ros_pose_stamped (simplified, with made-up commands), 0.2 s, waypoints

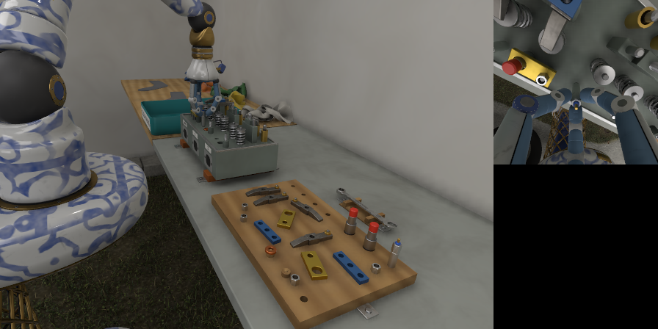R 440 287 122, 0 0 -100, 3 -100 0, 13, tips 0 -14 147, 13 8 147, -13 7 147. Base. Camera 163 -577 354, 41 82 -41, 90 -43 4
pose: {position: {x: 0.4399, y: 0.2868, z: 0.1217}, orientation: {x: 1.000, y: 0.017, z: -0.002, w: 0.000}}
gripper: {position: 0.0133}
thumb: {thumb_x: 0.0000, thumb_y: -0.0144, thumb_z: 0.1465}
index: {index_x: 0.0128, index_y: 0.0076, index_z: 0.1468}
middle: {middle_x: -0.0128, middle_y: 0.0073, middle_z: 0.1470}
base: {forward: 0.0000, left: 0.0000, turn_left: 0.000}

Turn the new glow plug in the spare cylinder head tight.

pose: {position: {x: 0.4405, y: 0.2863, z: 0.1221}, orientation: {x: 0.965, y: 0.262, z: 0.001, w: -0.003}}
gripper: {position: 0.0211}
thumb: {thumb_x: 0.0000, thumb_y: -0.0183, thumb_z: 0.1465}
index: {index_x: 0.0161, index_y: 0.0092, index_z: 0.1468}
middle: {middle_x: -0.0158, middle_y: 0.0099, middle_z: 0.1469}
base: {forward: -0.0001, left: 0.0001, turn_left: 0.000}
